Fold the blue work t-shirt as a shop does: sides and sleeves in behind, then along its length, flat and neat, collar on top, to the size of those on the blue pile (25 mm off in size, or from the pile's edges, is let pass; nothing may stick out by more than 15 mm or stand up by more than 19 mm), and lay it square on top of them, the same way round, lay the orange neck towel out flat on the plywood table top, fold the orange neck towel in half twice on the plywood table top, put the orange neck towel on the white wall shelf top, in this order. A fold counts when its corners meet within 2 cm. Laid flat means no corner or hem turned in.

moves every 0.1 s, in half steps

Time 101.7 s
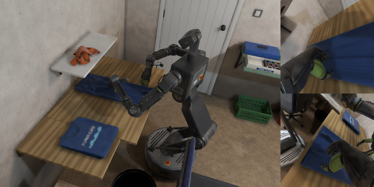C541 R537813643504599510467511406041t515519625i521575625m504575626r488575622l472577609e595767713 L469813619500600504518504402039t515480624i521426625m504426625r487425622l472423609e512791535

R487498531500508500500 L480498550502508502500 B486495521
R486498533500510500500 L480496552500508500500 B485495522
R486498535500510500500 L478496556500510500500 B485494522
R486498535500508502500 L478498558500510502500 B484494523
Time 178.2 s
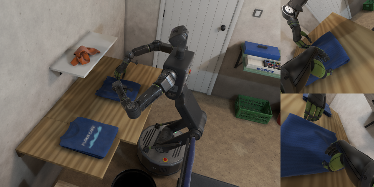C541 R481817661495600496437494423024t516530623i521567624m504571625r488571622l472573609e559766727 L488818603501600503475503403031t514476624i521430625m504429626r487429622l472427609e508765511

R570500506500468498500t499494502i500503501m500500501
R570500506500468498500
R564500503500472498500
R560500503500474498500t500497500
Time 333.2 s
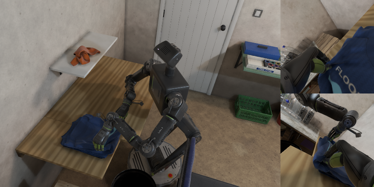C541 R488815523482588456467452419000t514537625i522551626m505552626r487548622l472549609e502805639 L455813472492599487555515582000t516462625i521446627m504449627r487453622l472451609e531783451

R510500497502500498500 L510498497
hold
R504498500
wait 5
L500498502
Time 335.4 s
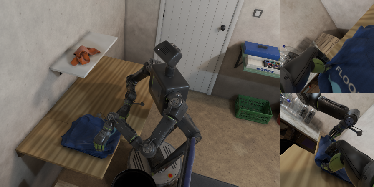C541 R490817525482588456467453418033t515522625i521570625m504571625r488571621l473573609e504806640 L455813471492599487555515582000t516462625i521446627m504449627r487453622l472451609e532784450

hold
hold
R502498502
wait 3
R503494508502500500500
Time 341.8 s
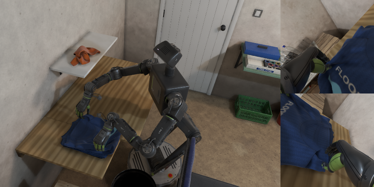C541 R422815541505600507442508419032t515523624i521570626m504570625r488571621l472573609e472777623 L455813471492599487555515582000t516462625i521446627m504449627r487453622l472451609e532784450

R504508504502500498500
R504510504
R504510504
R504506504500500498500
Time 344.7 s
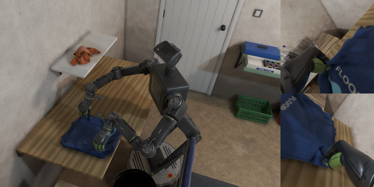C541 R424819545507599508442510419002t515536624i521552626m504555625r488556621l472553610e473778626 L455813471492599487555515582000t516462625i521446627m504449627r487453622l472451609e532784450

R504498504t500505500i500494498m500495500r500495500l500495500
Rt500506500m500495500r500495500
Rt500506500m500494500r500495500
Rt501513496i499494498m500496498r500495500
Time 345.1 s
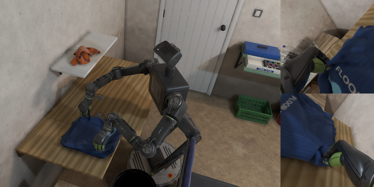C541 R425819545507599508442510419000t514536626i522550625m504551627r488550622l472549610e474779627 L455813471492599487555515582000t516462625i521446627m504449627r487453622l472451609e532784450

Rt504530487i498485494m500492495r500497500
Rt507545474i497476488m501488492
Rt507544472i497475486m501486492
hold
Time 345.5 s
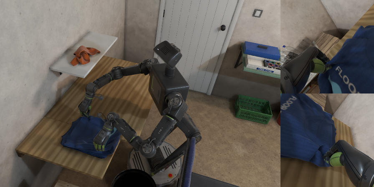C541 R425819545507599508442510419000t512548622i521548625m503547624r488547622l472549610e474778627 L455813471492599487555515582000t516462625i521446627m504449627r487453622l472451609e532784450

Rt509536476
hold
R502498500m500488493
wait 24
R502500500
R502502500502500502500
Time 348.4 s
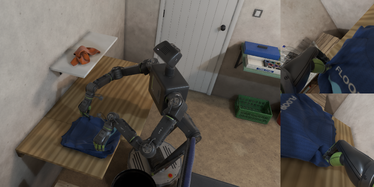C541 R425820545507599508442510419000t513549622i522547625m504548625r488547622l472549610e474779627 L455813471492599487555515582000t516462625i521446627m504449627r487453622l472451609e532784450

R502504500
R502502500
R502502500
R502502500
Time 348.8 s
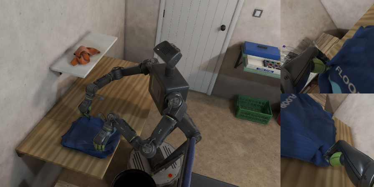C541 R424821545506599509442511420000t513549622i522547624m504548625r488547622l472549610e474779626 L455813471492599487555515582000t516462625i521446627m504449627r487453622l472451609e532784450

hold
R500498500498498502500
R500498498
R500498496
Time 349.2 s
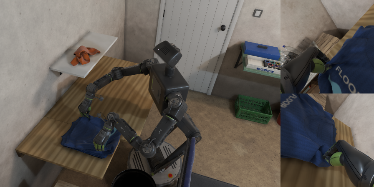C541 R424821545505600508442509419000t513549622i522547624m504548625r488547622l472549610e474779627 L455813471492599487555515582000t516462625i521446627m504449627r487453622l472451609e532784450

R501498494
R499496492498500502500
R499496492
R499496492
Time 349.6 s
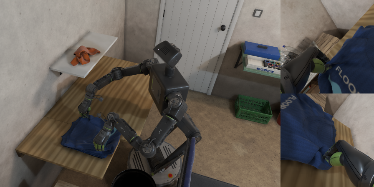C541 R424821543504600507442508419000t513549622i522547624m504548625r488547622l472549610e474779625 L455813471492599487555515582000t516462625i521446627m504449627r487453622l472451609e532784450

R499496490
R499496490498500502500
R499498492
R500498496
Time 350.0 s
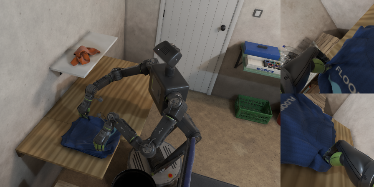C541 R423821541504600506442507419000t513549622i522547624m504548625r488547622l472549610e473779624 L455813471492599487555515582000t516462625i521446627m504449627r487453622l472451609e532784450

R500496496
hold
hold
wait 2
Rt501494502i500501501m499502501r500502500l500501500
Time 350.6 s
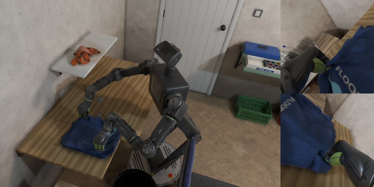C541 R423820541504600506442507419000t513549622i522547624m504548625r488547622l472549610e473779623 L455813471492599487555515582000t516462625i521446627m504449627r487453622l472451609e532784450

Ri500504501m499503501r500504500l500504500
Rt500494501i501503501m499503501
Rt504525486i497481491m500492496r500498500l500499500
Rt507537475i496472486m501487493
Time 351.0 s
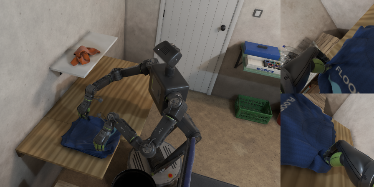C541 R423820541504600506442507419000t513548622i522550626m503549625r488550622l472552610e473779623 L455813471492599487555515582000t516462625i521446627m504449627r487453622l472451609e532784450

Rt507536476
Rt508533478
Rt508535477i497477487m499485492
hold
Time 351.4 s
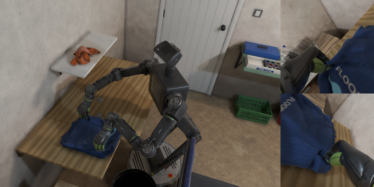C541 R423820541504600506442507419000t513549621i521546624m507551626r488547622l473549609e473779623 L455813471492599487555515582000t516462625i521446627m504449627r487453622l472451609e532784450

hold
hold
hold
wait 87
R502496500500502500500
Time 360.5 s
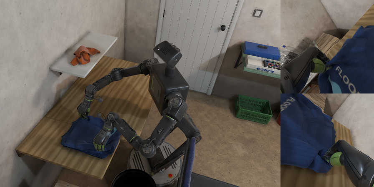C541 R423820541504600506442507419000t513550621i521546624m504550626r488547622l473549609e473779623 L455813471492599487555515582000t516462625i521446627m504449627r487453622l472451609e532784450

R502490498502506498500
R500480496506508497500e489482487
R500476496507510495500
R500478496507510495500
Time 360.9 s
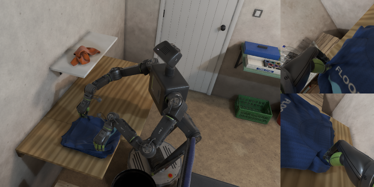C541 R423817540507599509437512423000t513550621i521546624m504550626r488547621l473549609e471777621 L455813471492599487555515582000t516462625i521446627m504449627r487453622l472451609e532784450

R502486498
Rt502492503i500505502m500500499r500504500l500504500
Rt501492503i501505502
R502498502t501493502m499501500
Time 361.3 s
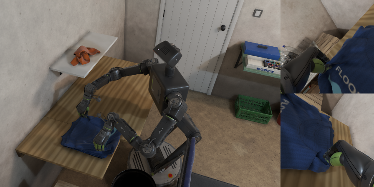C541 R423816540508599511436513424000t513548622i522551626m504551626r488550621l473552609e471776620 L455813471492599487555515582000t516462625i521446627m504449627r487453622l472451609e532784450

Rt501501498i501497499m499498499
Rt501500499i500497499m499499499
Rt500497500i500499500m500499500
R502498500500502500500t500495501i500503501m500502500r500502500l499502500
R504496502502502498500t500486502i501509502m500509501r499509501l498509501
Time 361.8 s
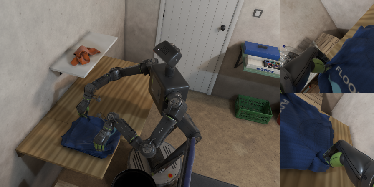C541 R423816540508599511436513424000t513547621i523549625m503551626r488551621l473553609e471776620 L455813471492599487555515582000t516462625i521446627m504449627r487453622l472451609e532784450

R506494503502504496500t500477502i501520502m499518502r500513500l498514500
R506494503502506496500t500477502i501517501m500517501r500517500l501515500
R508494503504508496500m501512499l501511499
R508494505507510495500t501494501i499507499l501507499
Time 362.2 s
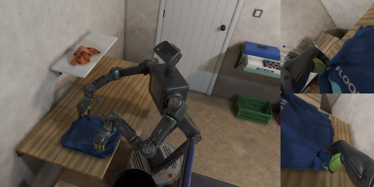C541 R424815540512599513433517427029t512524623i524567627m503569627r487568622l472569610e470775619 L455813471492599487555515582000t516462625i521446627m504449627r487453622l472451609e532784450

R508496505507512493500
R508498505507512493500i498503499r500501500l500502500
R510498505505510494500t501501500i499501499
R510498505504510496500m500499500
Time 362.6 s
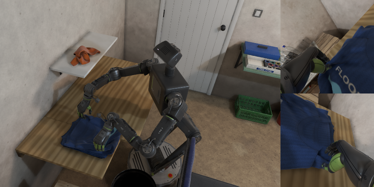C541 R426815541518597516429524434034t513522624i522571626m503571626r487571622l472573609e470774617 L455813471492599487555515582000t516462625i521446627m504449627r487453622l472451609e532784450

R508500505502508498500t501501500
R508500505502506498500i499499500
R508502505502506498500m501500500
R506504503
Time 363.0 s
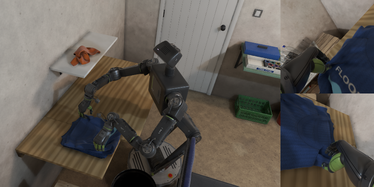C541 R427816542520597516425526439032t514523624i521570626m504570626r487571622l472573609e470774617 L455813471492599487555515582000t516462625i521446627m504449627r487453622l472451609e532784450

R504506502
R504506502
R504508502
R504508502
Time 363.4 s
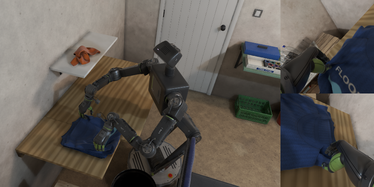C541 R427817542521596516425526439032t514523624i521570626m504571626r487571622l472573609e470775618 L455813471492599487555515582000t516462625i521446627m504449627r487453622l472451609e532784450

R502506502
R502502500
R502500500
R502500500
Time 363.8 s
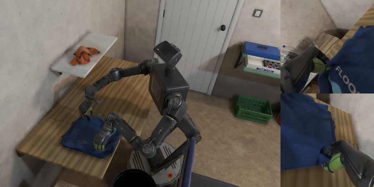C541 R427819543521596517425526439032t514523624i521570626m504571626r487571622l472573609e471776618 L455813471492599487555515582000t516462625i521446627m504449627r487453622l472451609e532784450

hold
hold
hold
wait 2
R502498502498500504500
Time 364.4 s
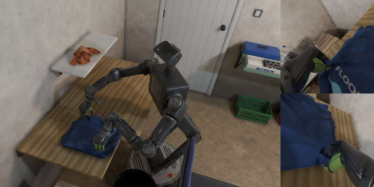C541 R427819543520597516425526439032t514523624i521570626m504571626r487571622l472573609e471776618 L455813471492599487555515582000t516462625i521446627m504449627r487453622l472451609e532784450

R502498502495500506500
R504500502493500509500
R504502502491500511500
R504502504491500511500
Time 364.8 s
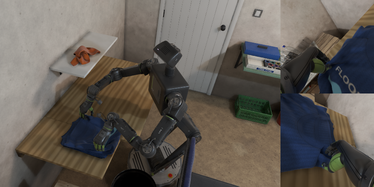C541 R427819543513599511424517438032t514523624i521570626m504571626r487571622l472573609e472778621 L455813471492599487555515582000t516462625i521446627m504449627r487453622l472451609e532784450

R504500504491500511500
R504502502491500513500
R504500502491500513500
R504500502493500509500
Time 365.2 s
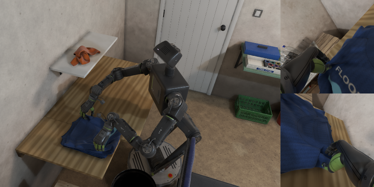C541 R428820543504600504423506437032t514523624i521570626m504571626r487571622l472573609e474780626 L455813471492599487555515582000t516462625i521446627m504449627r487453622l472451609e532784450

R504500502493500505500
hold
R502498500500500502500
hold
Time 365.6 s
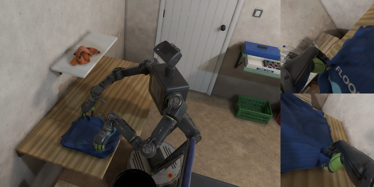C541 R428820543502600502423503437032t514523624i521570626m504571626r487571622l472573609e475781628 L455813471492599487555515582000t516462625i521446627m504449627r487453622l472451609e532784450

hold
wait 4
Rt501504501i500494500m500494500r500495500l500495500
hold
Rt501504500i500493499m500494499r500495500l500495500
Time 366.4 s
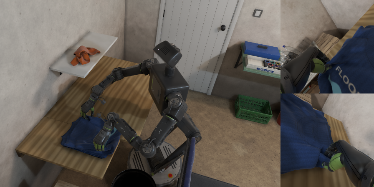C541 R428820543502600502423503437024t515526625i521565626m504566626r487567622l472569609e475781628 L455813471492599487555515582000t516462625i521446627m504449627r487453622l472451609e532784450

Rt500506500i500493500m500494500r500495500l500495500
Rt500506500i500494500m500494500r500495500l500495500
Ri500495500m500495500r500495500l500495500
Rt500505500i500493500m500494500r500494500l500495500
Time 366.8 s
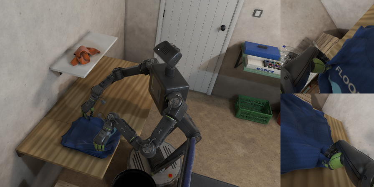C541 R428820543503600502423503437011t515532625i521558626m504559626r487561622l472563609e475781628 L455813471492599487555515582000t516462625i521446627m504449627r487453622l472451609e532784450

Rt500506500m500494500r500495500l500495500
Rt500506500i500494500m500494500r500494500l500495500
Rt500506500i500493499m500494500r500494500l500495500
Rt500506499i500493498m500494499r500494500l500495500
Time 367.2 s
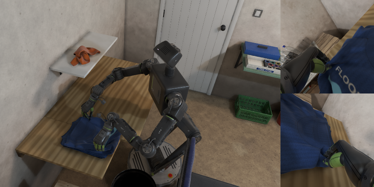C541 R428820543503600502423503437001t515536625i521552626m504552626r487553622l472557609e475781628 L455813471492599487555515582000t516462625i521446627m504449627r487453622l472451609e532784450

Rt500508499m500494499r500494500l500495500
Rt501511497i499494498m500497498r500494500l500493500
Rt503528488i498485494m500493496
Rt505543476i497476488m501489493
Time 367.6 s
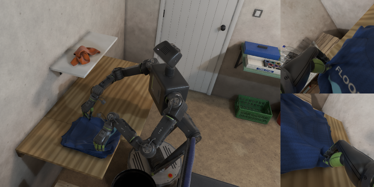C541 R428820543503600502423503437000t515538625i522552626m504550626r487547622l472550609e475781628 L455813471492599487555515582000t516462625i521446627m504449627r487453622l472451609e532784450

Rt507547471i496472485m501487492
hold
hold
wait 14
R500496500
